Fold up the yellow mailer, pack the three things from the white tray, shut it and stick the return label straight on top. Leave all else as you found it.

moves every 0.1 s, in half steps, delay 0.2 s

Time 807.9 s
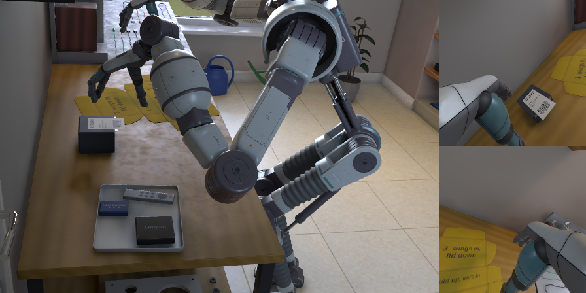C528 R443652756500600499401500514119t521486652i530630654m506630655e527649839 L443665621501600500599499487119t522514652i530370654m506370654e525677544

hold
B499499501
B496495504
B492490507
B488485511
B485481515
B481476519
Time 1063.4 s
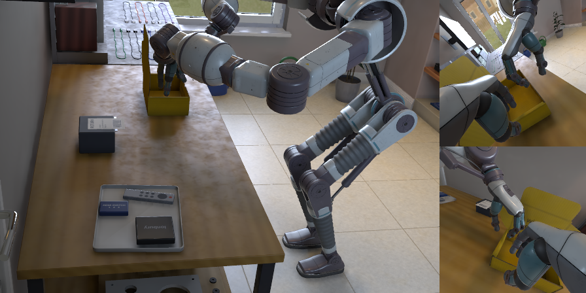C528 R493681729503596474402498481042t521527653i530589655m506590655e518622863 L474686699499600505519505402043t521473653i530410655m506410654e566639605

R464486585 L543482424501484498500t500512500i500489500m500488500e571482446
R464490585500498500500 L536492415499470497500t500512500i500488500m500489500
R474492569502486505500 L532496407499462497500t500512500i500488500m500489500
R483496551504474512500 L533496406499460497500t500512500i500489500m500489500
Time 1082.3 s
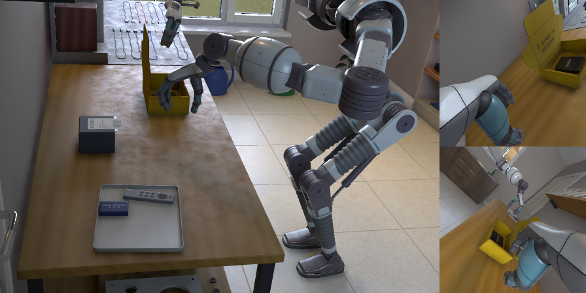C528 R465672791474592470508472405046t521525653i530591655m506591655e558619902 L487681647501600501599500485064t522484653i530400655m506399655e609628580

L473506428498460499500e500498500
L473506428497460501500e496494500
L473504428497462501500
L471506428497462501500
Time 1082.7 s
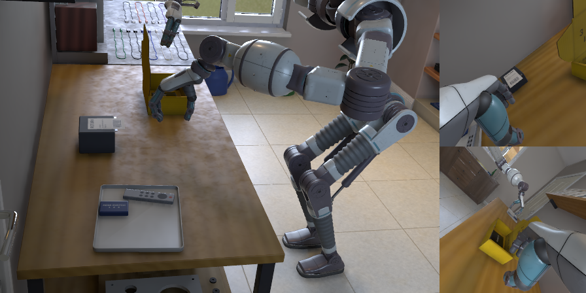C528 R465672791474592470508472405046t521525653i530591655m506591655e558619902 L481682632501600500599499514064t522484653i530400655m506399655e609627580

L471504428500460500500
L473506428500460500500
L473504428498460499500
L473506428497462501500
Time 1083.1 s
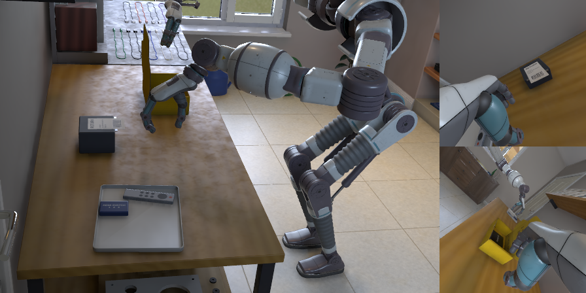C528 R465672791474592470508472404046t521525653i530591655m506591655e558619902 L476683617501600501591499541064t522484653i530400655m506399655e606628581

L473506428497462501500e473498509
L473506428498460499500
L471504428498460499500
L471506428497460501500
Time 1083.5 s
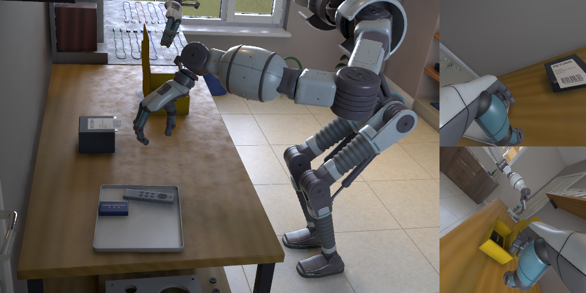C528 R465672791474592470508472404046t521525653i530591655m506591655e558619902 L471684602501600501576499565064t522484653i530400655m506399655e601629583

L471506428497460501500
L473506428498462499500
L473506428498462499500e454498519
L473504428498460499500e451496522
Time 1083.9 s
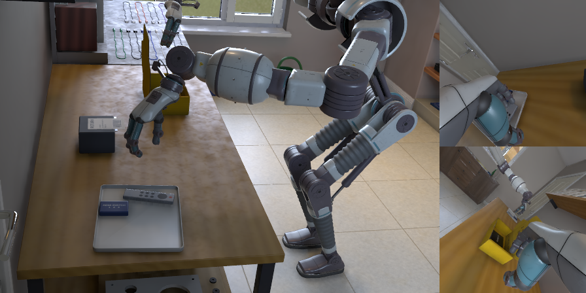C528 R465672791474592470508472404046t521525653i530591655m506591655e558619902 L465686587501600501555499583064t522484653i530400655m506399655e594630586

L471502428497460501500e448498525
L471504429497460501500e446500529
L471506428498462499500
L471506428498462499500
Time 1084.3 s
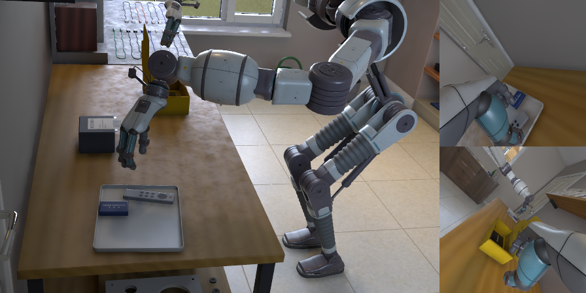C528 R465672791474592470508472404046t521525653i530591655m506591655e558619902 L460687571500600501529499596064t522484653i530400655m506399655e583630591

L471504428498460499500
L471504429497460501500
L470504431497462501500
L478504445496470499500
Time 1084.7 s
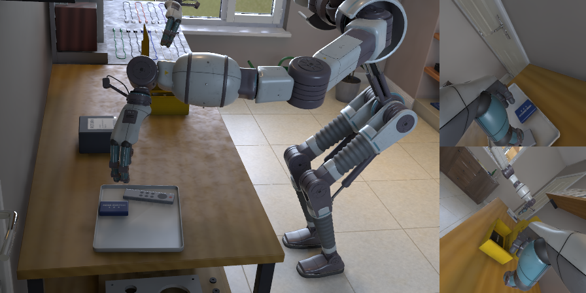C528 R465672791474592471508472404046t521525653i530591655m506591655e558619902 L454688556501600501501499600064t522484653i530400655m506399655e569630600

L487502472496484499500
L496500492
hold
hold
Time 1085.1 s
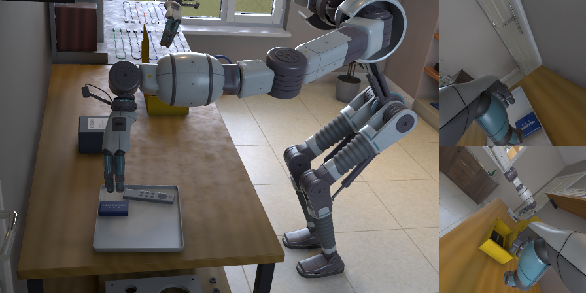C528 R465672791475592470508472404046t521525653i530591655m506591655e558619902 L452689549501600500487500599064t522484653i530400655m506399655e559629609

hold
hold
L497502503
L497504501
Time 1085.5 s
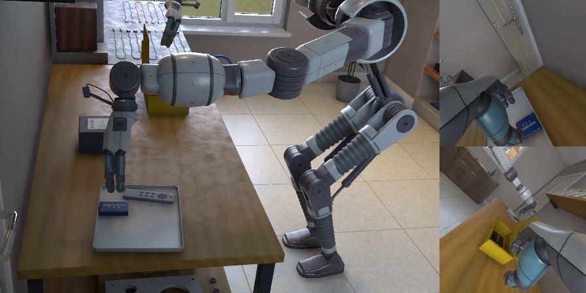C528 R465672791474592470508472404046t521525653i530591655m506591655e558619902 L452689549501600500487500599064t522484653i530400655m506399655e559629609

hold
hold
hold
L498532499
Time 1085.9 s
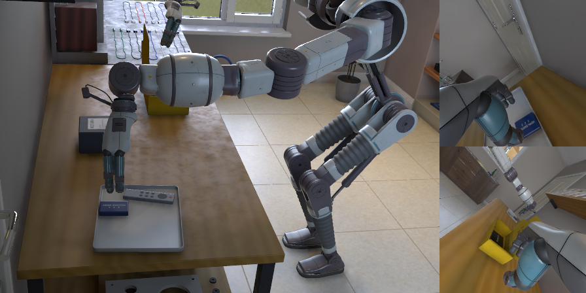C528 R465672791474592470508472404046t521525653i530591655m506591655e558619902 L451689549501600500488500599064t522484653i530400655m506399655e559629609

L496564499
L494584498e486530520
L494578498
L496568499
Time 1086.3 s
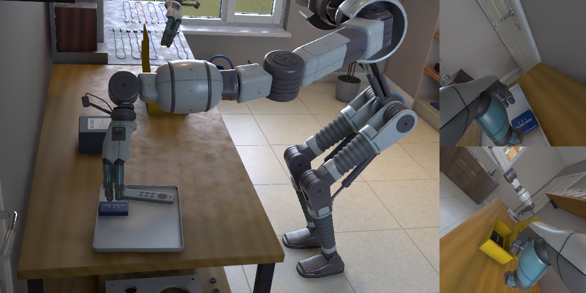C528 R465672791474592470508472404046t521525653i530591655m506591655e558619902 L451699549501600500488500599064t522484653i530400655m506399655e557633612

L500554500
L500530500499502502500
hold
Lt500498500i500502500m500502500
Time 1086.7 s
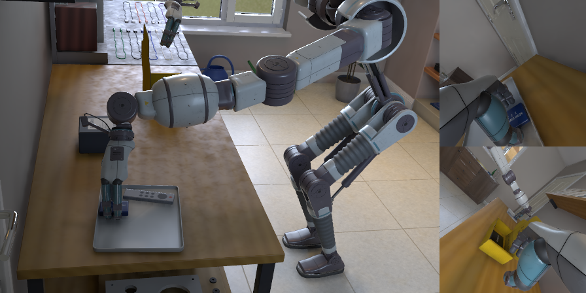C528 R465672791474592470508472404046t521525653i530591655m506591655e558619902 L451711549501600500488500599064t522484653i530400655m506400654e555638615

Lt500495500i500505500m500505500
Lt500491500i500509500m500508500
Lt500489500i500511500m500511500
Lt500489500i500511500m500511500
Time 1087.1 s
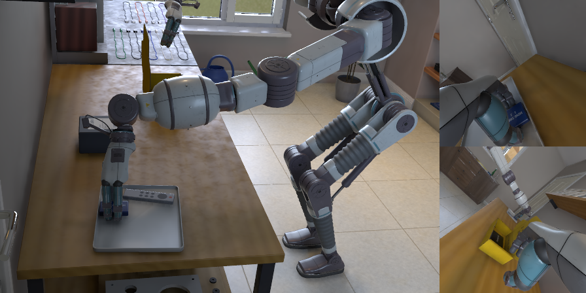C528 R465672791474592470508472404046t521525653i530591655m506591655e558619902 L451711548501600500488500599056t522480653i530404655m506404654e555638615

Lt500495500m500511500
Lt500496499i500503499m500500499
Lt500489497i500505498m500500498
Lt501482496i500508498m500501498
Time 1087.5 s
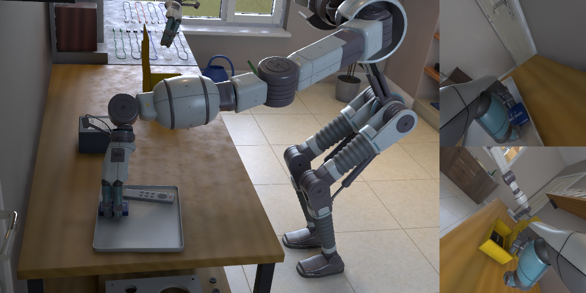C528 R465672791474592470508472404046t521525653i530591655m506591655e558619902 L451710548501600500488500599046t522478654i530411655m506412655e555638615

Lm500503499
Li500511498m500506499
hold
hold
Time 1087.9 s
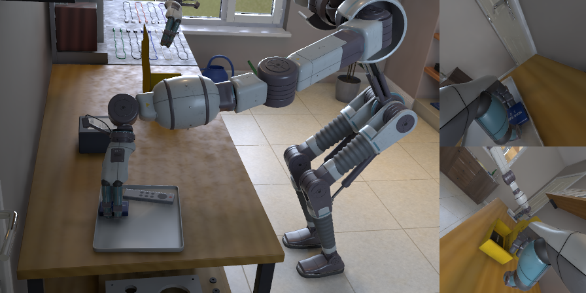C528 R465672791474592470508472404046t521525653i530591655m506591655e558619902 L451711548501600500488500599045t522475653i530410654m506409654e555638615

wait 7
L501490498
L502472501
L499438508
L497416518
L499434515
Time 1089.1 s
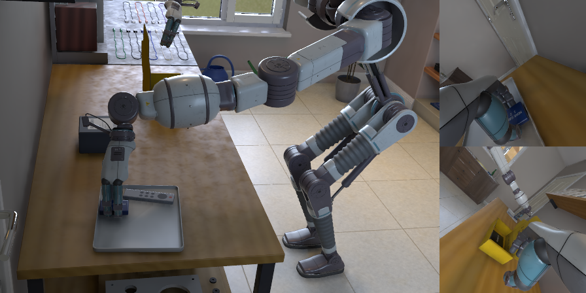C528 R465672791475592470508472404046t521525653i530591655m506591655e558619902 L451707549501600500488500599045t522475653i530410654m506410654e557636612

L500474506
hold
hold
hold
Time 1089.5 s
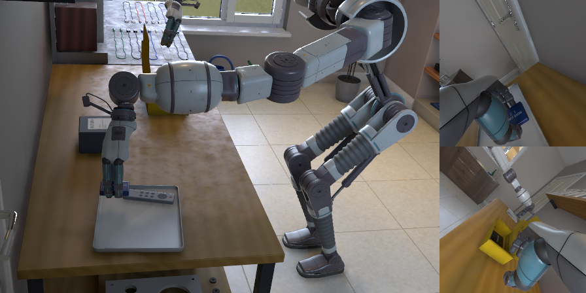C528 R465672791474592470508472405046t521525653i530591655m506591655e559619902 L450696551500600499488501599045t522475653i530410654m506410654e558633611

hold
hold
L502498501
hold
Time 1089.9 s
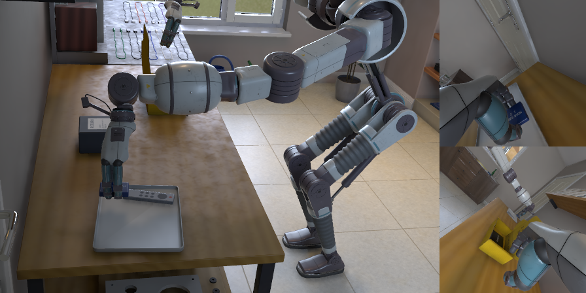C528 R465672791474592470508472404046t521525653i530591655m506591655e558619902 L450697551501600500488500599045t522475653i530410654m506410654e558633611

hold
hold
L510478531500508500500e532488467
L524456562500516500500
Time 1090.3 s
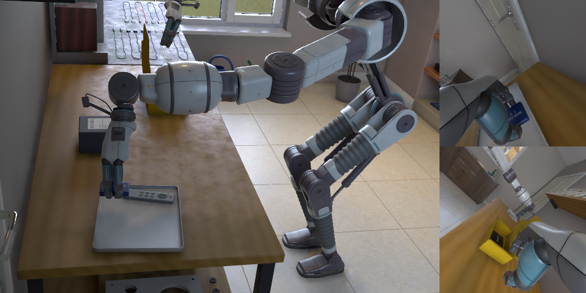C528 R465672791474592470508472404046t521525653i530591655m506591655e558619902 L450697551501600500488500599045t522475653i530410654m506410654e558633610

L537446584500520500500
L541452592503522499500
L538464599503526499500
L538480604503528497500e554494463
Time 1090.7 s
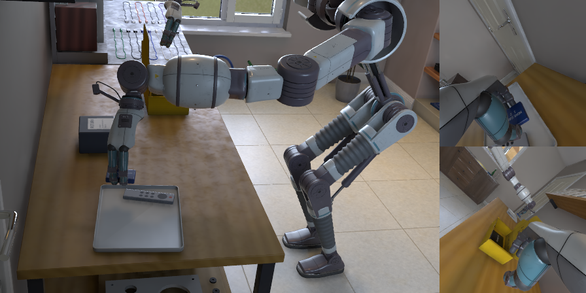C528 R465672791474592470508471405046t521525653i530591655m506591655e558619902 L455688563500600499499501600045t522475653i530410654m506410654e572631598

L541492607503528497500e548494469
L541494607503526499500e541498475
L543496608503526499500e537504480
L542498610503528499500e532504484
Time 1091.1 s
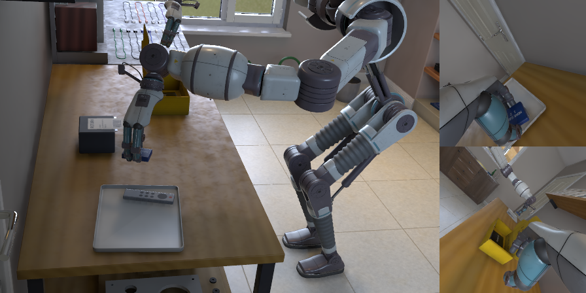C528 R465672791475592470508471405046t521525653i530591655m506591655e558619902 L463684584500600499518501598045t522475653i530410654m506410654e583630591

L541496609503528499500e526500486
L541498607503528497500e521500489
L541498609503528497500e516498491
L541498609503528499500
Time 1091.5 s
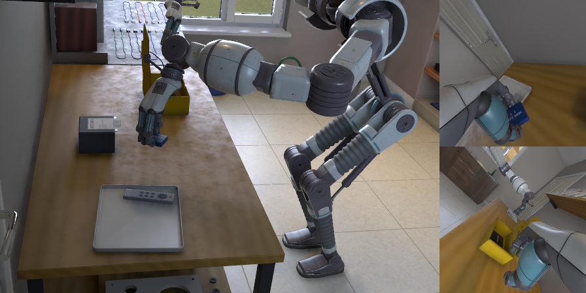C528 R465672791475592470508472405046t521525653i530591655m506591655e558619902 L471683606500600499536501593045t522475653i530410654m506410654e589630588

L541496607501528498500
L543496608501528498500
L541496609501528498500e495500502
L541498609503526499500e490498505
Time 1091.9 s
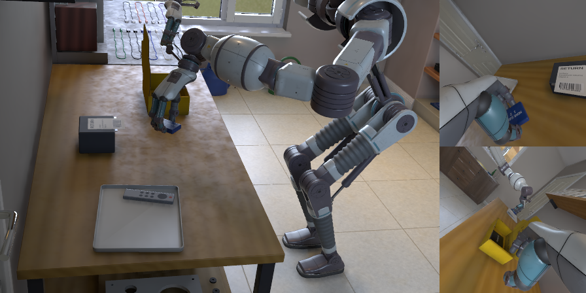C528 R465672791475592470508472405046t521525653i530591655m506591655e558619902 L480683628500600499554501584045t522475653i530410654m506410654e591631587

L539496608503526499500e484500509
L539498608501528498500e479506511
L525498610501528498500e465506519
L509500612503526499500e451512529
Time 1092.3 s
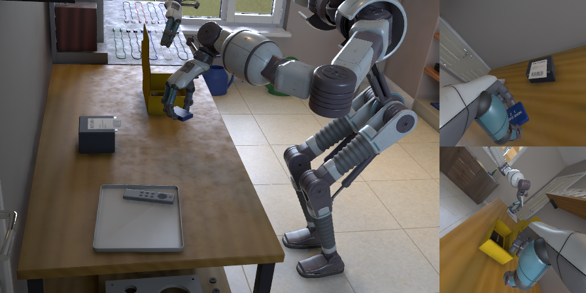C528 R465672791475592470508472404046t521525653i530591655m506591655e558619902 L488682650500600499569501573045t522475653i530410654m506410654e588631589

L490500614503526499500t502485498i499511498m501506498e437510538
L480504612501524498500e427510547
L471504611501524498500e425508551
L470504610500524500500e429510554
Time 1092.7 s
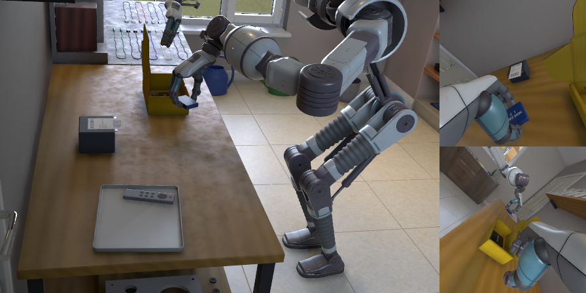C528 R465672791475592470508472404046t521525653i530591655m506591655e558619902 L489682673500600500581500558045t522475653i530410654m506410654e575633596

L472506609502524501500e432508558
L472504609502522501500e433508560
L470504608502522501500e433504565
L470502610500524500500
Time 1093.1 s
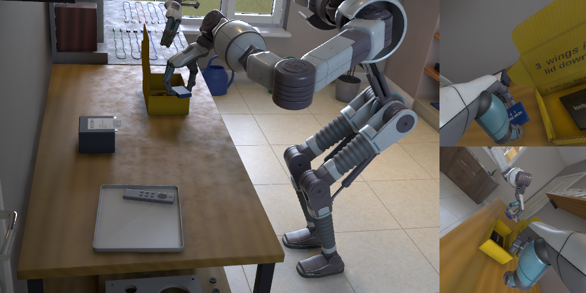C528 R465672791475592470508472404046t521525653i530591655m506591655e558619902 L483683696501600500590499544045t522476653i529410654m506410654e561635608

L470502610500524500500
L472506609502522501500e444508569
L472522598502518501500e453512564
L471544583502516501500e463522559
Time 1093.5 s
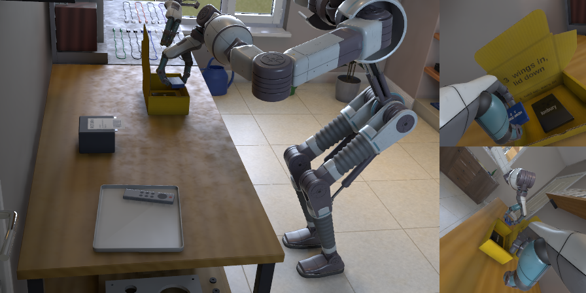C528 R465672791475592470508472404046t521525653i530591655m506591655e558619902 L477684719501600499596499529045t522476653i529410654m506410654e547636623

L478574554e483540541
L487596523501504503500e501550520
L499586504e509544503
L501552496
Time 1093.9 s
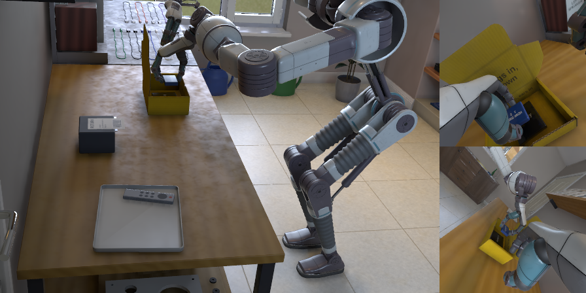C528 R465672792474592470508472404046t521525653i530591655m506591655e558619902 L472695734502600499598498520045t522476653i529410654m506410654e542643633

L501526496
L501518498
L500514500
hold
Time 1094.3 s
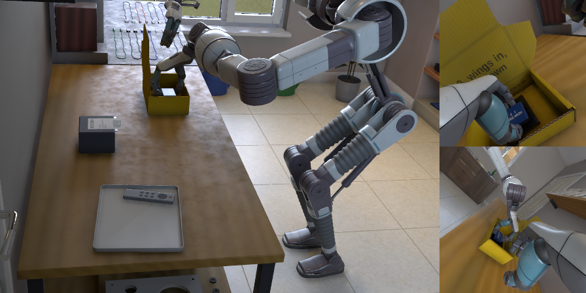C528 R465672791474592470508472404046t521525653i530591655m506591655e558619902 L472705734501600500598499519045t522476653i529410654m506410654e544647633

L501504498
hold
Lt501485497i500509498m500505499
Lt500493499i500504499m500502499
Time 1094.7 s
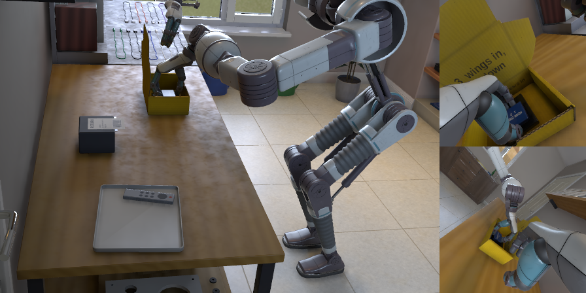C528 R465672791474592470508472404046t521525653i530591655m506591655e558619902 L472706734500600500598500519046t522477653i530410654m506410654e544648633

Lt500501500i500499500m500499500
hold
L500504500t500501500i500499500m500499500
Li500499500m500499500
Lt500501500i500497500m500498500
Lt500505500i500492500m500494500
Lt500506500i500490501m500494500
Lt500504500i500490501
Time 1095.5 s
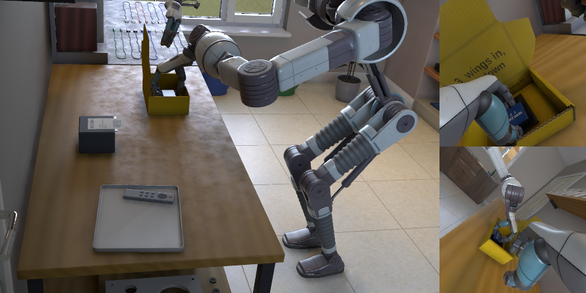C528 R465672791474592470508472404046t521525653i530591655m506591655e558619902 L472706734500600500598500519051t522479653i530408654m506407654e544648633

Li500492501
Lt500503500
Li501495500
hold
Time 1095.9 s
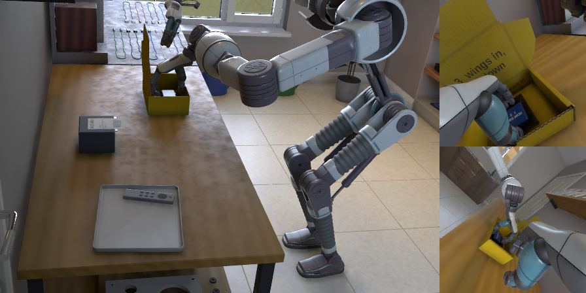C528 R465672791474592470508472404046t521525653i530591655m506591655e558619902 L472706734500600500598500519059t522481653i530401655m506403654e544648633

Lt499503500
hold
Lt499503500i500499500
L501486498
L501460498i500500501
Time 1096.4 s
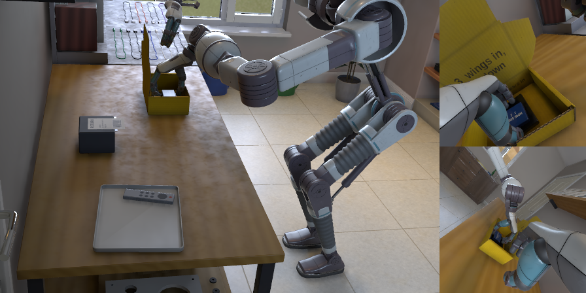C528 R465672791474592470508472404046t521525653i530591655m506591655e558619902 L472706734500600500598500519061t522482653i530399654m506403654e544648633

L500428500i500502500e491460497
L502410501t500499500i499500500e488448498
L512416479t500495500i500504500m500503501e501452479
L528440453i500505500e524468453
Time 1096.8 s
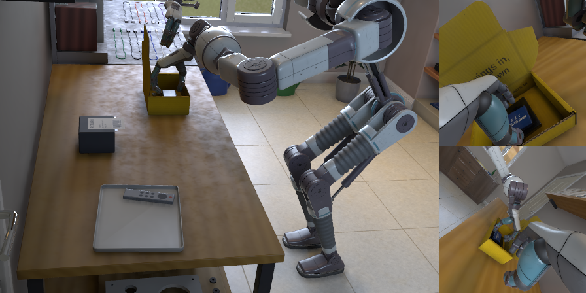C528 R465672791475592470508472404046t521525653i530591655m506591655e558619902 L472696734500600500598500519063t521484653i530400655m506403654e543641632

L542462428m500502500e545482431
L548472417t500498500i500501500m500501500e555484427
L541482406501492498500t500501500i500501500e560486424
L530490396501484498500t500499500i500502500m500501500e563490429
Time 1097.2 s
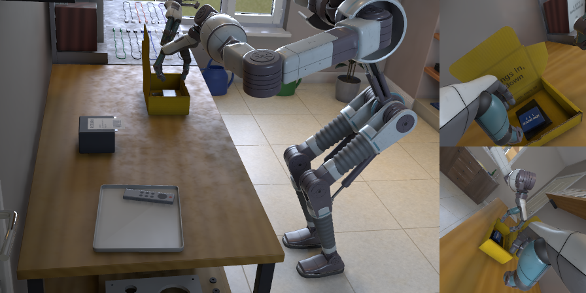C528 R465672791475592470508471405046t521525653i530591655m506591655e558619902 L478684724500600500598500519055t521480653i530404655m506405655e550636620

L521496391499478497500i500501500m500499500e563492434
L518496387498476499500m499500500e566490437
L519494385498476499500e570492438
L521494386500476500500e570488443
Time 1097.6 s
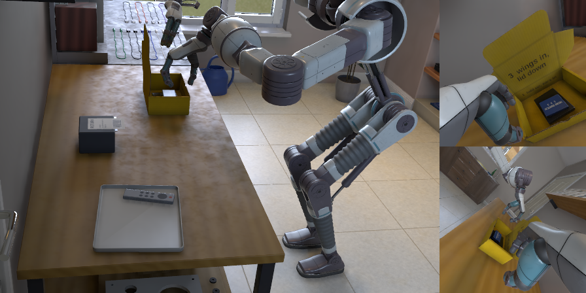C528 R465672791474592470508471405046t521525653i530591655m506591655e559619902 L484682702501600500595499531053t521479653i530405655m506405655e564634606

L521496386500478500500e573490446
L520496388498478499500m501500500e572488450
L514498388499476497500e567492459
L508500388499472497500e563492462
